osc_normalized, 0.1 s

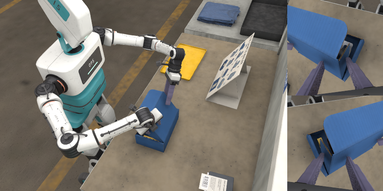R 506 -116 165, -5 45 -89, 54 76 35, 58. L 514 78 165, -8 -45 -89, -48 80 -36, 58. Base. Camera 794 -795 1187, -29 62 -73, 93 36 -7

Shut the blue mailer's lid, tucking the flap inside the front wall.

[-0.013, -0.002, -0.046, 0.041, -0.032, 0.037, 0.13, -0.013, 0.003, -0.044, -0.039, -0.030, -0.036, 0.08, 0.000, 0.000, 0.000]
